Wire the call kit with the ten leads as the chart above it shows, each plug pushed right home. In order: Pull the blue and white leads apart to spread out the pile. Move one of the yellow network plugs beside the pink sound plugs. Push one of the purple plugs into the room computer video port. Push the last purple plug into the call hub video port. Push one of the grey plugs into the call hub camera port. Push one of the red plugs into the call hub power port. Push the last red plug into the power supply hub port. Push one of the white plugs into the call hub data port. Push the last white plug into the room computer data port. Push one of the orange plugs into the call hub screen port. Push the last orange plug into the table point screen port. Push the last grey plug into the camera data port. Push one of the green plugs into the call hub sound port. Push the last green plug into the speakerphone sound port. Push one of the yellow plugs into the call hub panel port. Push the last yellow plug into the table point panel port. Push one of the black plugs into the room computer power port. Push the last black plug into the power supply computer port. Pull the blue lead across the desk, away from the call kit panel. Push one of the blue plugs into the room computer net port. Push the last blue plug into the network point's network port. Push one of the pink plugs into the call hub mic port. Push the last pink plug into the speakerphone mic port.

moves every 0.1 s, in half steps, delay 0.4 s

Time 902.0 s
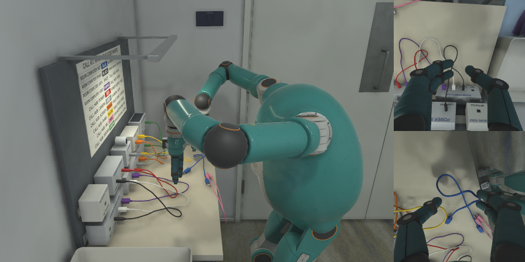C522 R503652568501600501595499468066t500457645i512540647m488540647e535572632 L480624462498600500500500400021t500520645i512481646m488482646e512565394

R502524508474500508500i500501500
R502528508470500510500m500501500
R500528508470500510500
R498528508470500510500
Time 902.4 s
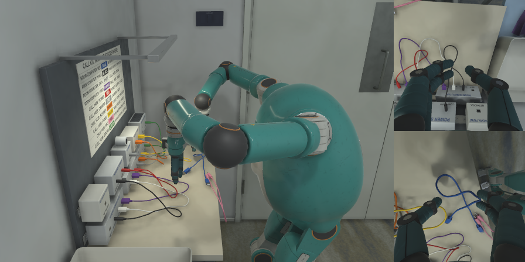C522 R503652568500600499595499468066t500457645i512541646m488540647e535572633 L480624462498600500500500400021t500520645i512481646m488482646e512565394

R500528508468500511500
R500526508470500510500
R498522508476502508500
R500512504486500506500m500499500
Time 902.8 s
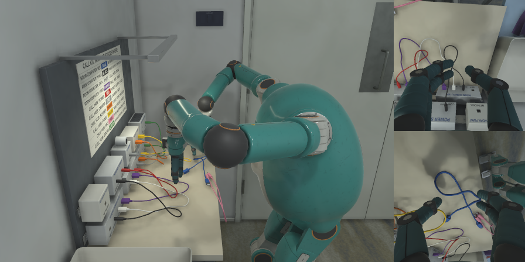C522 R503658569494598479595499468067t500458645i512541646m488541646e546572638 L480624462498600500500500400021t500520645i512481646m488482646e512565394

R500504502496500502500i500501501
hold
hold
hold
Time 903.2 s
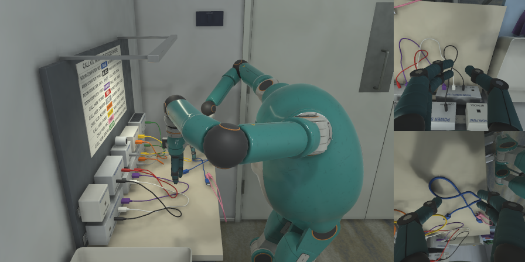C522 R503663570487590459595499468067t500458645i512541646m488541647e554571640 L480624462498600500500500400021t500520645i512481646m488482646e512565394

hold
L500500504
L504504530500498502500
Ri500500499 L507510562500494502500
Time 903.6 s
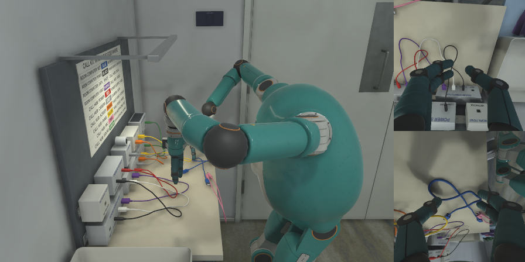C522 R503664570486590458595499468067t500458645i512542647m488541647e555571641 L480624462498600500500500400021t500520645i512481646m488482646e512565394

Ri500499499 L511514586500484500500
L512516598500474500500
L514516602500472500500e455502589
L514516600500472500500e461500591
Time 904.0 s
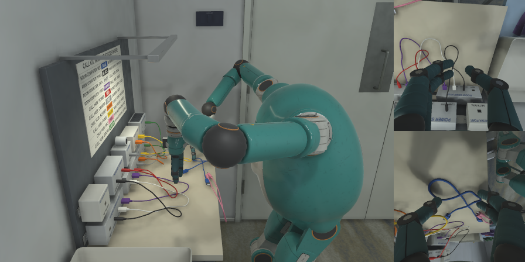C522 R503664570486590458595499468067t500458645i512542647m488541647e555571641 L480624464497600500500500400021t500520645i512481646m488482646e510566396

L514514600502470500500e467502593
L516520600502470500500e471510592
L512520600502472500500e477510594
L507528596500472500500e484514596
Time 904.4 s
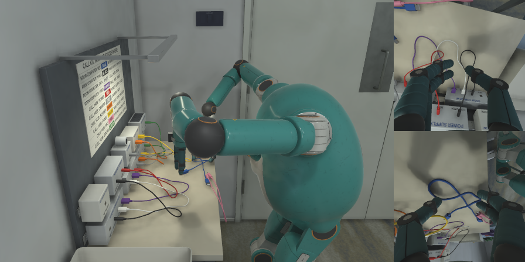C522 R503664570487590458595499468066t500458645i512541646m488541647e555571641 L482628484497600499516499401021t500520645i512481646m488482646e500567412

Ri500501501 L499540592500470500500e489522594
L493550588502470502500e497530590
L491556586502472502500e501536586
L491556584502472502500e507536588
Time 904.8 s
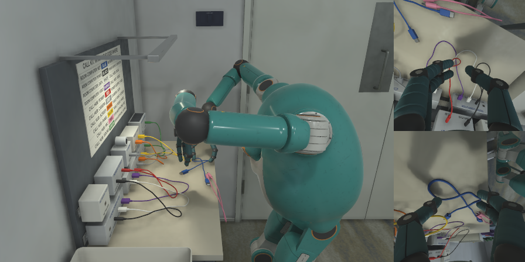C522 R503664570486590458595499468066t500458645i512541646m488541647e555571641 L485631506498600498537499407021t500520645i512481646m488482646e494568433

L491558582502472500500e513540588
L489552580502472500500e519536586
L493548570502476500500
L495540556500482502500
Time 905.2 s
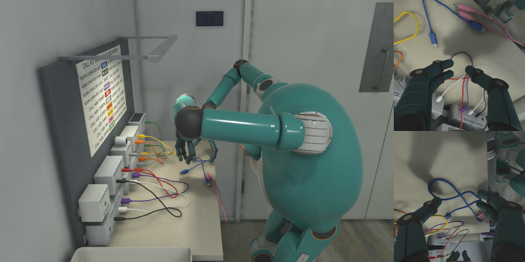C522 R503664570486590458595499468067t500458645i512541647m488541647e555571641 L484641525498600498556499417021t500520645i512481646m488482646e493574453

L497520532500490502500
Ri500500499
hold
L498500498
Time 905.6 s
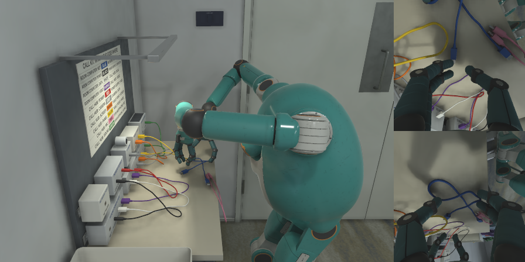C522 R503664570487590458595499468067t500458645i512541647m488541647e555572641 L482653542499600497572499431021t500520645i512481646m488482646e497582472

hold
hold
L500500500
hold
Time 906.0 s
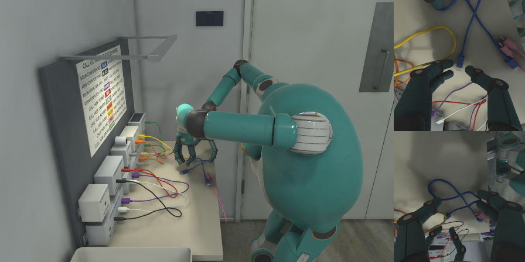C522 R503664570486590458595499468066t500458645i512541646m488541647e555571641 L482655546499600497575499434021t500520645i512481646m488482646e499584476

Ri500501501 L500504500500502500500
L502524498500512500500
L504544498500524500500
L504548498500520500500
L502540498
Rm500500501 L500524500
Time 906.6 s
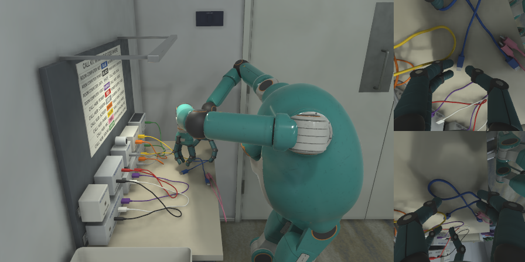C522 R503664570486590458595499468066t500458645i512541646m488541647e555571641 L482656546498600497575499433021t500520645i512481646m488482646e499584476

hold
hold
L500504500i500500501
Rm500499499
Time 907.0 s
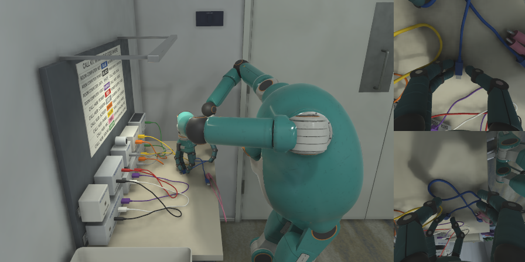C522 R503664570486590458595499468067t500458645i512541647m488541647e555571641 L482665545498600497566499425021t500520645i512481646m488482646e499590476

Ri500500499
hold
Li500499501
L500504500500500500500
Lt500495500i500504500m500504500
hold
Ri500500501 Lt500495500i500505500m500505500
Lt500495500i500504500m500505500
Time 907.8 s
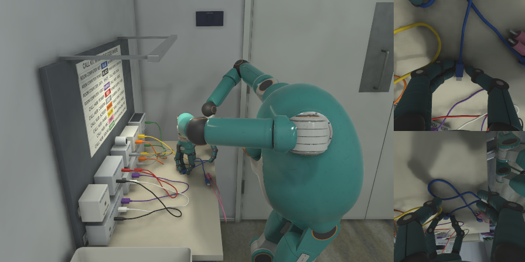C522 R503664570486590458595499468066t500458645i512541646m488541647e555571641 L482665546498600498566500425021t500520645i512482646m488482646e499590476

Lt500498500i500504500m500505500
Lt500494498i500504499m500505499
Lt500480491i500515494m500515494
Ri500501500 Lt500468482i500524488m500524488
